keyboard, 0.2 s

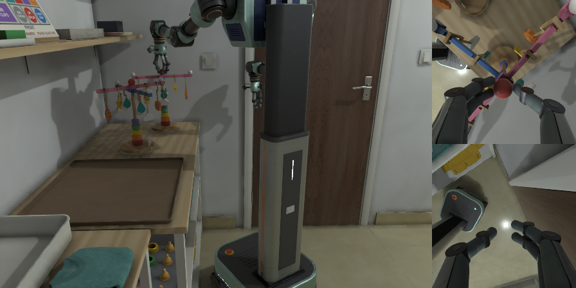R 239 454 1998, 10 99 -4, 41 0 91, 24, tips 0 -21 145, 12 20 146, -12 20 146. L -312 225 1924, 0 100 0, -72 0 69, 30, tips 0 24 145, 12 -23 146, -12 -24 146. Base. Camera 1390, -1 33 94, 100 2 0

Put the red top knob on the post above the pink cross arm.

L> q13 thumb 0 1 0
